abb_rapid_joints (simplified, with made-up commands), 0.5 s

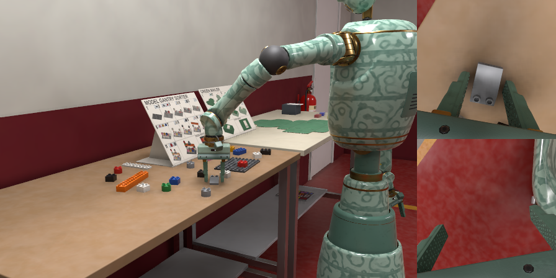R joints 7 21 -107 38 -151 28 -96, -33 -310 538, -26 -14 -96, 30 93 -21, 110. L joints 75 81 -118 77 113 -53 -45, 309 599 877, -1 0 -100, 79 61 -1, 45. Torso joints 441. Base. Camera -641 1717 1301, 65 -74 -19, -75 -66 -1
T_ROB_R: MoveAbsJ [6.6,21.4,-107.2,38.0,-151.4,28.0,-95.6], v10, fine, tool0;
T_ROB_R: g_MoveTo 110.0;
T_ROB_L: MoveAbsJ [75.1,80.6,-117.7,76.8,113.2,-53.1,-44.9], v10, fine, tool0;
T_ROB_L: g_MoveTo 45.5;
Set_torso [441.2];
Set_base [0.0,0.0,0.0];

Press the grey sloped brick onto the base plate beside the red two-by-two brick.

T_ROB_R: MoveAbsJ [6.6,21.3,-107.2,37.9,-151.4,28.0,-95.6], v10, fine, tool0;
T_ROB_L: MoveAbsJ [75.1,80.7,-117.6,76.9,113.1,-53.2,-44.8], v10, fine, tool0;
T_ROB_L: g_MoveTo 18.5;
Set_base [0.0,-0.2,0.0];
